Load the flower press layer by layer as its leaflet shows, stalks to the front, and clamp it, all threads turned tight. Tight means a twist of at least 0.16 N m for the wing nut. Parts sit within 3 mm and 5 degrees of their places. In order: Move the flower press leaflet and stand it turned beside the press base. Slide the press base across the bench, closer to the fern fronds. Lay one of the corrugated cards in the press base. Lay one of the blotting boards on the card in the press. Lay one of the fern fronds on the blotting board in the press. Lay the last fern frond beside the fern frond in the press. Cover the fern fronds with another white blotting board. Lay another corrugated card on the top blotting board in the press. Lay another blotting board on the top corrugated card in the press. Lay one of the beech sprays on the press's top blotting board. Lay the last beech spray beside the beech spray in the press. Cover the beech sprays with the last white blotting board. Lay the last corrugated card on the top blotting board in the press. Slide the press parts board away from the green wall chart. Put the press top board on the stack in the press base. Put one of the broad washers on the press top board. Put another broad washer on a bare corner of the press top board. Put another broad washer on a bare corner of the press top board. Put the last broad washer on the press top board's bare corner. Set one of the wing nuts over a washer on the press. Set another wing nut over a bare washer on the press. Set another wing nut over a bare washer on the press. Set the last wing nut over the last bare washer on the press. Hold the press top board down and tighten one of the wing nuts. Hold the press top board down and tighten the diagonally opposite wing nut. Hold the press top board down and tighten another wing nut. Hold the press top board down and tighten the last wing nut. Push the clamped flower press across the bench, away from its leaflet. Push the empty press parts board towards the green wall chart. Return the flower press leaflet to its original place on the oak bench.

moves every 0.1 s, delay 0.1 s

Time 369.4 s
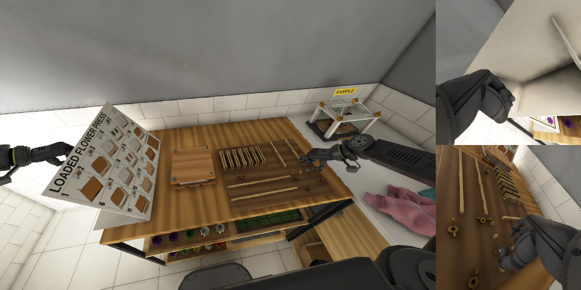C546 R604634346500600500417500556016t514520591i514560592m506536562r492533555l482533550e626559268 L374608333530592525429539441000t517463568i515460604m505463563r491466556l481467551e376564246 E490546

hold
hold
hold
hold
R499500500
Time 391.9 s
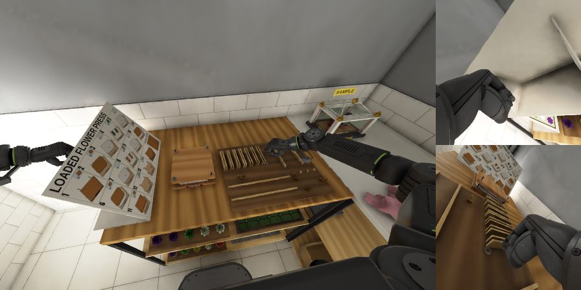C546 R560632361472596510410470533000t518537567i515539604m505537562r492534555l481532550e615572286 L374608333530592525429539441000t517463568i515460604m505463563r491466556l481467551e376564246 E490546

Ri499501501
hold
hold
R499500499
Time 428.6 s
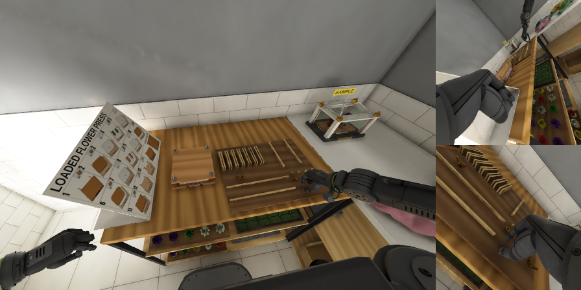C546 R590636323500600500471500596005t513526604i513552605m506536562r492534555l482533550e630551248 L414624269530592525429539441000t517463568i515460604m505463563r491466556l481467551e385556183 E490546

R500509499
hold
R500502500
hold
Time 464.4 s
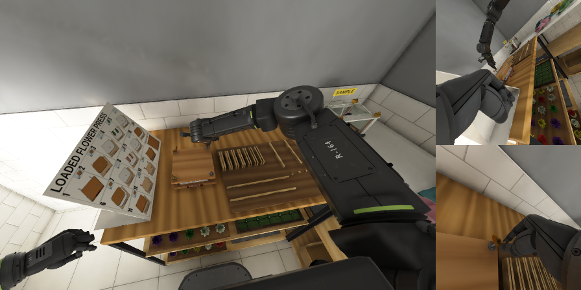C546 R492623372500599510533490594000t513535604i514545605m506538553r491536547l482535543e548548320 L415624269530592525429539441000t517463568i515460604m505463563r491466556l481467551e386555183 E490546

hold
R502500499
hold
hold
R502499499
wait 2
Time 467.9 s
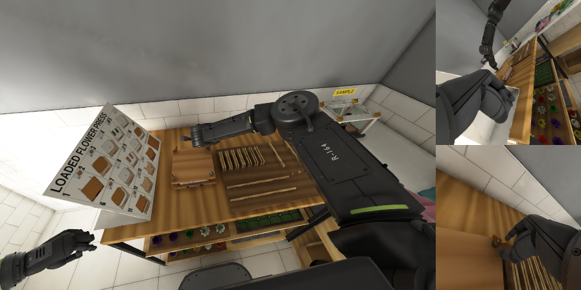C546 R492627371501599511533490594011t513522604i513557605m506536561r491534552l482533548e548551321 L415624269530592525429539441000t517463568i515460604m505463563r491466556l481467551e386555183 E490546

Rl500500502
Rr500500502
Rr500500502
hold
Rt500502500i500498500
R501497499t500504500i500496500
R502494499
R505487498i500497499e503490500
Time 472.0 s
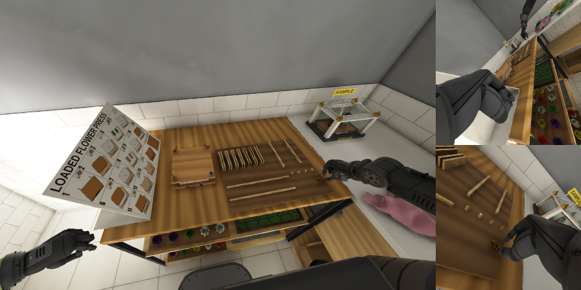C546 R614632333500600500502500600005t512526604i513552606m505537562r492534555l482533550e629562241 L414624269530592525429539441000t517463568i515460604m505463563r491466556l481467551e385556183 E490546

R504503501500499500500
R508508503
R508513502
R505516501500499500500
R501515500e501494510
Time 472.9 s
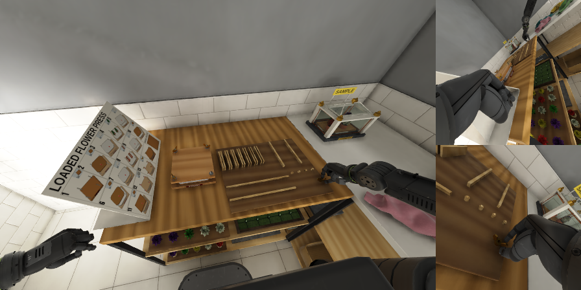C546 R616638334500600500501500600005t512526604i513552606m505537562r492534555l482533550e630559246 L414623269530592525429539441000t517463568i515460604m505463563r491466556l481467551e385555183 E490546

Rt500502500i500496500
Rt500504500i500494500
R500500500t500504500i500494500
Rt500504500i501494499
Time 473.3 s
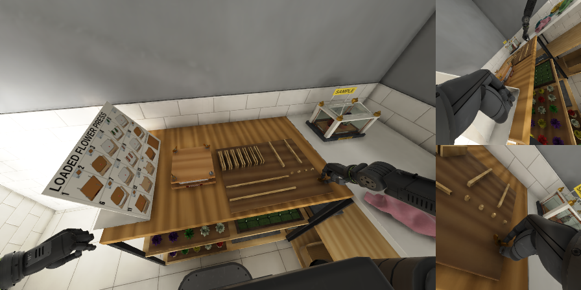C546 R616638334500600500501500600000t512529604i513548606m505537562r492534555l482533550e630559246 L414623269530592525429539441000t517463568i515460604m505463563r491466556l481467551e385555183 E490546

Rt500504500i501494499
Rt500504500
Rt500501500i500499500
Rt501505498i501494498m500500499r500500499l501500499
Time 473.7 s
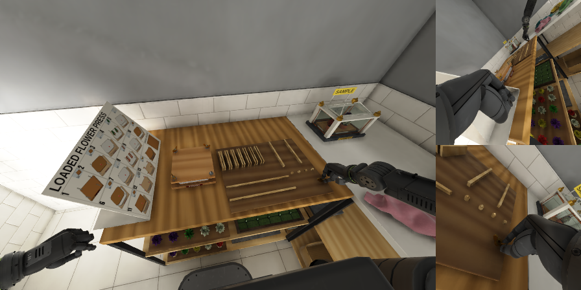C546 R616638334500600500501500600000t512531605i514545606m505537562r492534555l482533550e630559246 L414623269530592525429539441000t517463568i515460604m505463563r491466556l481467551e385555183 E490546

Rt502509496i502490495m500500497r500500497l501500498
Rt501511496i502488495
Rt501512496m500500497l501500498
Rt501511496m500500497r500500498l501500498
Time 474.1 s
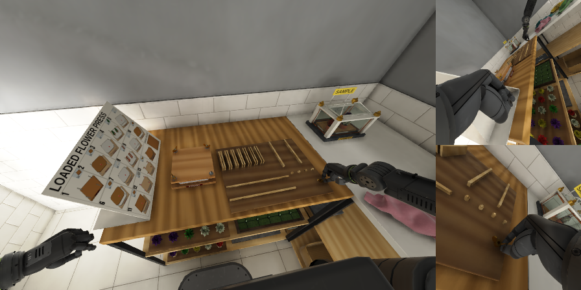C546 R616638334500600500501500600000t512532604i514543605m505537559r492534553l483533548e630559246 L414623269530592525429539441000t517463568i515460604m505463563r491466556l481467551e385555183 E490546

Rr500500498
Rm500500497r500500498l500500498
hold
Rm500500498r500500498l500500498
Rm500500498r500500498
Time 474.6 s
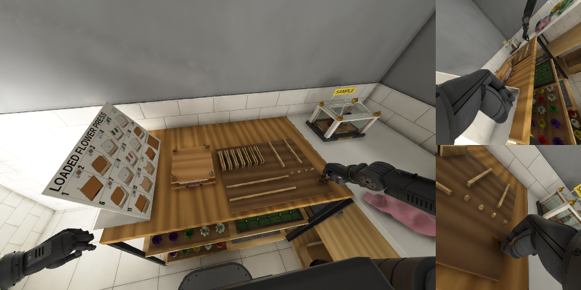C546 R616638334500600500501500600000t512533604i514543605m505537555r492533550l482533545e630559246 L414623269530592525429539441000t517463568i515460604m505463563r491466556l481467551e385555183 E490546

R500498499
R500497500
R500495500t502510497m500501498r500501499l500501499
R499492500
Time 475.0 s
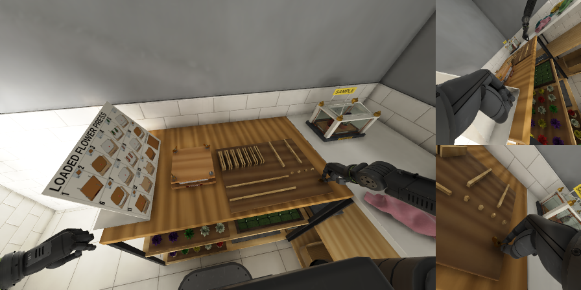C546 R616638334500600500501500600000t512533604i514543605m505537554r492534549l482533544e630559246 L414623269530592525429539441000t517463568i515460604m505463563r491466556l481467551e385555183 E490546

R495489499
R490487499500499500500
R480485500500498500500t503511496r499501499l500501499
R470485501500497500500
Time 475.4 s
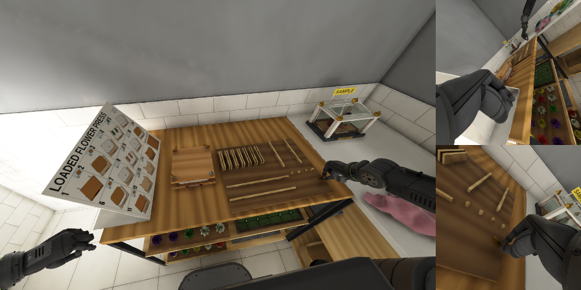C546 R613633334500600500500500600000t512533604i514543605m505538552r492534548l482534543e630559244 L414623269530592525429539441000t517463568i515460604m505463563r491466556l481467551e385555183 E490546

R459486501500495500500
R450487501500494500500
R444488501500494500500
R441489502500494500500
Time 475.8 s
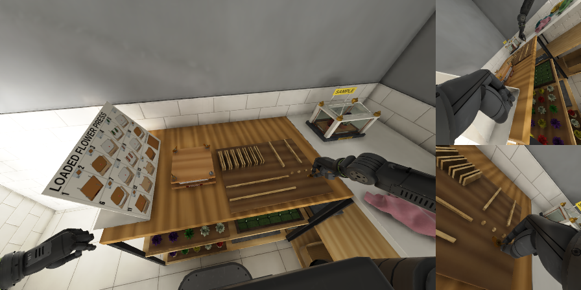C546 R597629334500600500493500600000t513533604i514543605m505538552r491535547l482535543e630559248 L414623269530592525429539441000t517463568i515460604m505463563r491466556l481467551e385555183 E490546

R440489502500493500500
R440489502499493500500
R440489501499493501500
R440489501500494501500e491493544
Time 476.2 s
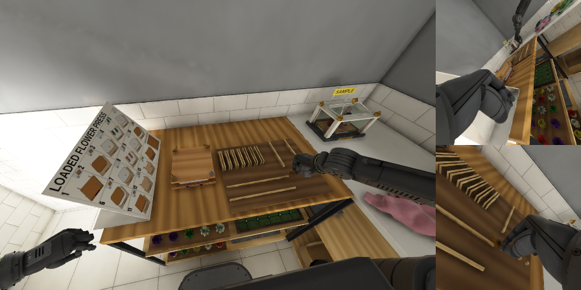C546 R575625335501600500485500599000t513533604i514543605m505538552r491535547l482535543e628557260 L414623269530592525429539441000t517463568i515460604m505463563r491466556l481467551e385555183 E490546

R440490501500494501500e487491548
R440491501500493500500e482490552
R440494501500493500500e477490554
R440495501500493500500e470490555
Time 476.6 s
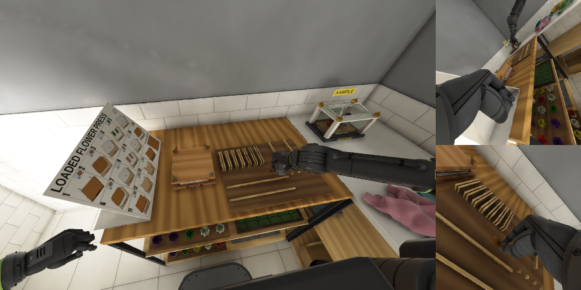C546 R553623336501600500477500597000t513533604i514543605m505538552r491535547l482535543e622555278 L414624269530592525429539441000t517463568i515460604m505463563r491466556l481467551e385556183 E490546

R439496501500493501500e466491554
R439497501500493501500e461493552
R440498501500493501500e458496548
R440498501500493501500e453497545
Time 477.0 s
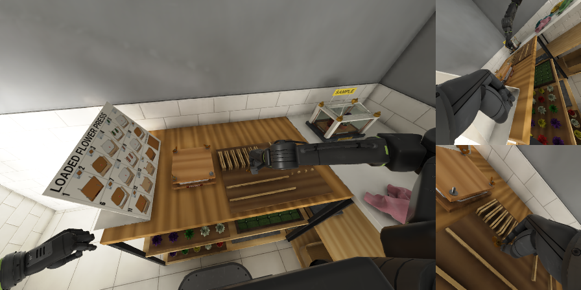C546 R531621336501600499469501595000t513533604i514543605m505538552r491535547l482535543e608552298 L414624269530592525429539441000t517463568i515460604m505463563r491466556l481467551e385555183 E490546

R440498500501493501500
R440498500501494501500
R445499500500494500500
R451500500500495500500e457502524
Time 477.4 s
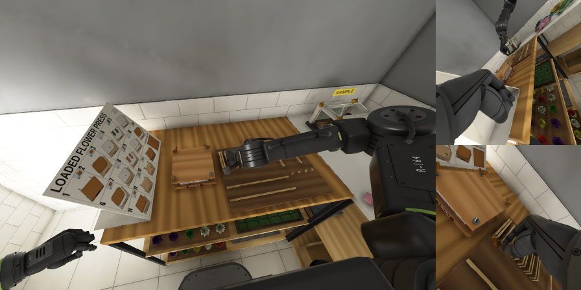C546 R510621337501600500462501592000t513533604i514543605m505538552r491535547l482535543e591552311 L415624269530592525429539441000t517463568i515460604m505463563r491466556l481467551e386556183 E490546

R461500500500496501500e465501517
R471501500501497501500e472500512
R483501499
R493502499
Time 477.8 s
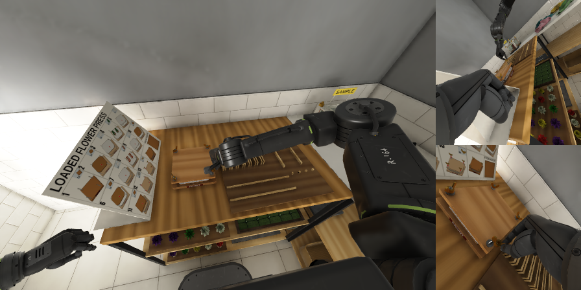C546 R498622337501600500458500591000t513533604i514543605m505538552r491535547l482535543e580552316 L415624269530592525429539441000t517463568i515460604m505463563r491466556l481467551e386555183 E490546

R499501499500499501500
hold
R501499500
hold
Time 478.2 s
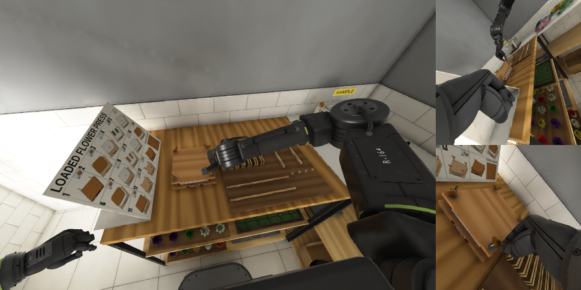C546 R497622337500600500457500590000t513533604i514543605m505538552r491535547l482535543e579552316 L415624269530592525429539441000t517463568i515460604m505463563r491466556l481467551e386556183 E490546

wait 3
R502500499
R503500498
hold
R502499499
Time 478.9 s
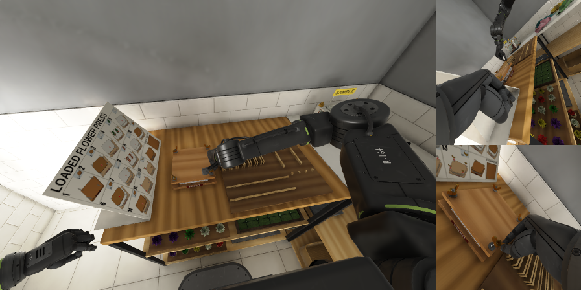C546 R498622337500600500457500590000t513533604i514543605m505538552r491535547l482535543e580553316 L415624269530592525429539441000t517463568i515460604m505463563r491466556l481467551e386556183 E490546

hold
hold
R501501500502500502500
R501502500503500503500
R501503499504500504500
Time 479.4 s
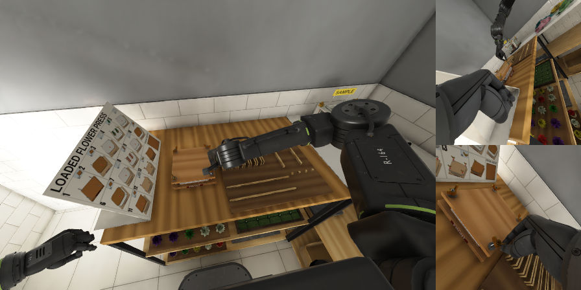C546 R498622337498600502457498590000t513533604i514543605m505538552r491535547l482535543e581553316 L415624269530592525429539441000t517463568i515460604m505463563r491466556l481467551e386556183 E490546

R501503499504500504500
R501503500
R502504500
R502504500
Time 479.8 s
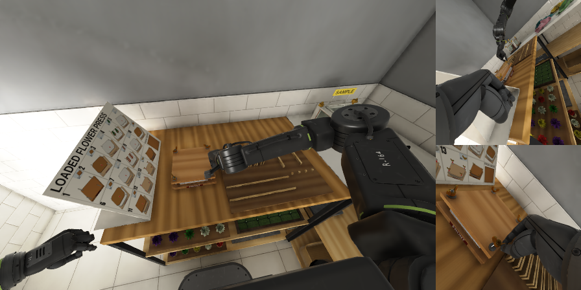C546 R497624337495600505457493590000t513533604i514543605m505538552r491535547l482535543e582556316 L415624269530592525429539441000t517463568i515460604m505463563r491466556l481467551e386556183 E490546

R501504499
R501504499
R501505499
R501505499
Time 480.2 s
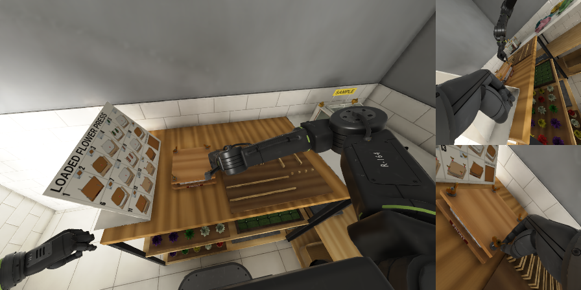C546 R498626337495600505457493590000t513533604i514543605m505538552r491535547l482535543e582557316 L415624269530592525429539441000t517463568i515460604m505463563r491466556l481467551e386556183 E490546

R501505499
hold
hold
R501500500
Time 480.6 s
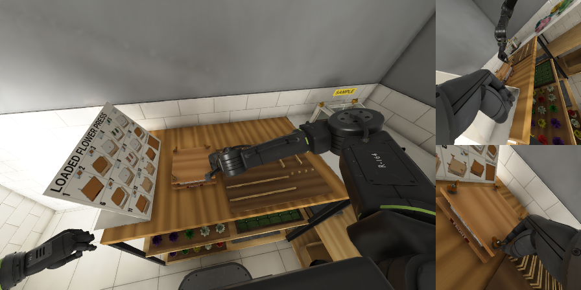C546 R498627337495600505457493590000t513533604i514543605m505538552r491535547l482535543e581558316 L415624269530592525429539441000t517463568i515460604m505463563r491466556l481467551e386556183 E490546

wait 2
Rt501506498i501495498
Rt500501500i500501500
Rt500499500
Rt500499500i500502500
Rt500498500i499502500
Rt500498500i499503500
Rt500491500i499510500m500499504r500499503l500500502
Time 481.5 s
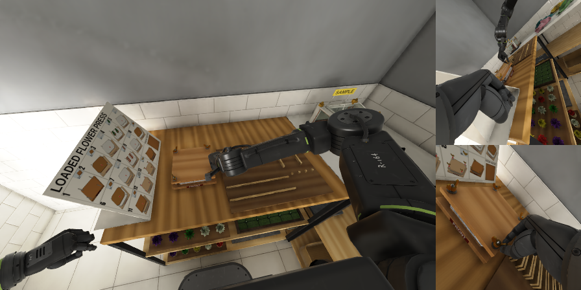C546 R498627337495600505457493590000t512530604i514545605m505538552r491535547l482535543e581558316 L415624269530592525429539441000t517463568i515460604m505463563r491466556l481467551e386556183 E490546

Ri499510500l500499503
Rt500494500m500499507r500499506l501498505
Rt500498500m500500504l500499503
Ri500502500m500501503l500500503
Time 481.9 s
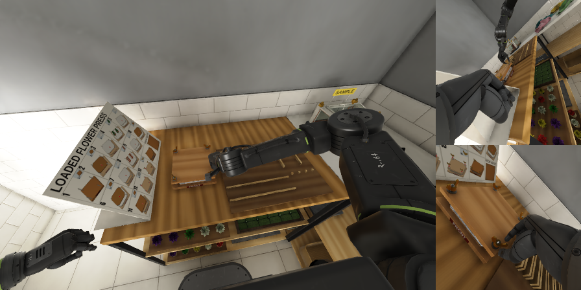C546 R498627337495600505457493590011t512522604i513555605m505537558r491534552l482533547e581558316 L415624269530592525429539441000t517463568i515460604m505463563r491466556l481467551e386556183 E490546

Rm500500502r500500502l500500502
Rm500500502r500500502
hold
Rm500500502l501500501
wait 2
R501497499
R501493499
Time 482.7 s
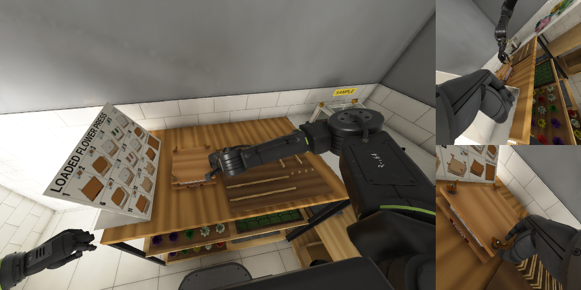C546 R498627337495600505457493590012t512522605i513557605m505537562r491534555l482533550e581558316 L415624269530592525429539441000t517463568i515460604m505463563r491466556l481467551e386556183 E490546

R501486499
R501477499
R501466499e504478498
R501458499e504471497
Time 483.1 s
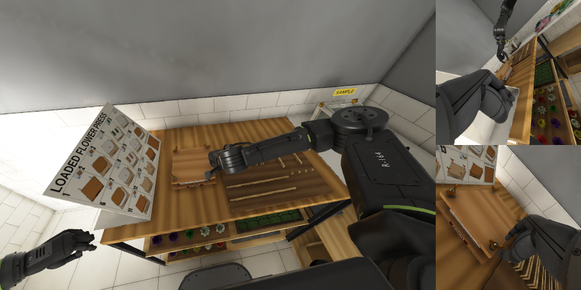C546 R498621337495600505458493590012t512522605i513557605m505537562r491534555l482533550e583553315 L415624269530592525429539441000t517463568i515460604m505463563r491466556l481467551e386556183 E490546

R501460499
R501467499
R501480499
hold
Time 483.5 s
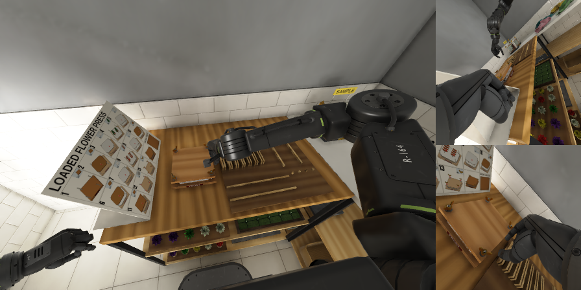C546 R498607337495600505457493590012t512522605i513557605m505537562r491534555l482533550e584545314 L415623269530592525429539441000t517463568i515460604m505463563r491466556l481467551e386555183 E490546

hold
hold
B500499501
B497495510
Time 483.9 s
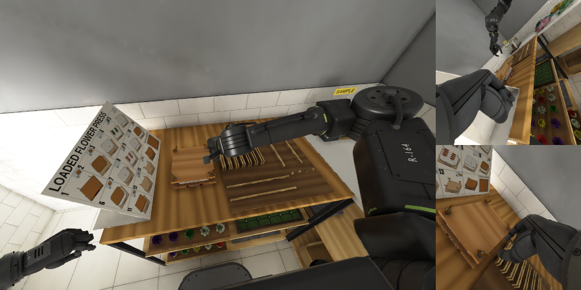C546 R498606337495600505457493590012t512522605i513557605m505537562r491534555l482533550e584545314 L415623269530592525429539441000t517463568i515460604m505463563r491466556l481467551e386555183 E490546

B493486526
B489476543
B486470555
B485467560
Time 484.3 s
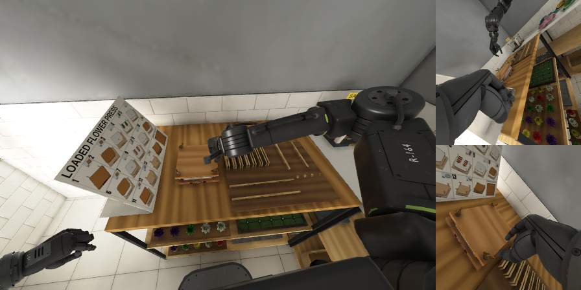C546 R498606337495600505458493590012t512522605i513557605m505537562r491534555l482533550e585545313 L415623269530592525429539441000t517463568i515460604m505463563r491466556l481467551e387555182 E490546

B485468557
B488474548
B492482533
B496492515
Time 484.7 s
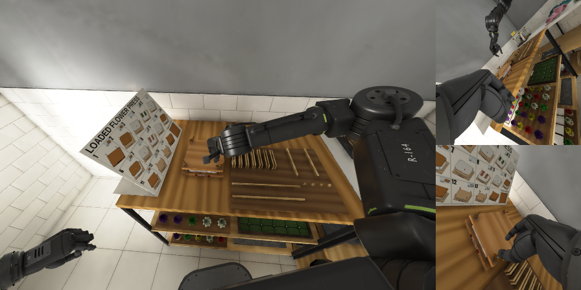C546 R497606338495600505457493590012t512522605i513557605m505537562r491534555l482533550e583545315 L414623269530592525429539441000t517463568i515460604m505463563r491466556l481467551e385555183 E490546

hold
hold
hold
hold
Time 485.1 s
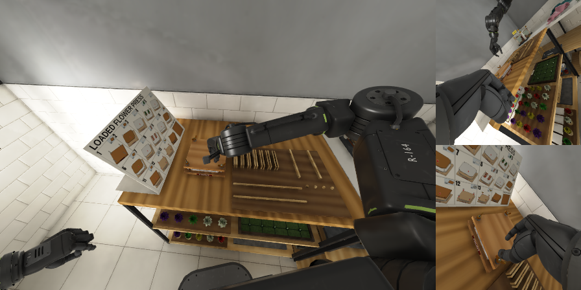C546 R498606337495600505457494590012t512522605i513557605m505537562r491534555l482533550e584545314 L415623269530592525429539441000t517463568i515460604m505463563r491466556l481467551e386555183 E490546

hold
hold
hold
hold
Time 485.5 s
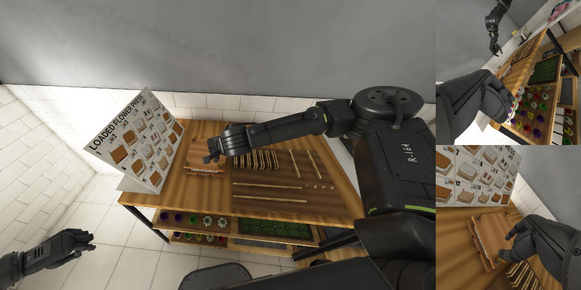C546 R498606337495600505457493590012t512522605i513557605m505537562r491534555l482533550e584545314 L415623269530592525429539441000t517463568i515460604m505463563r491466556l481467551e386555183 E490546

Rt503501500i500502501
Rt521509499i500514501m499501511r500500502l500500501
Rt538526489i501538494m498519535r499506526l500498509
Rt540542475i504553482m496561540r496538545l494514532
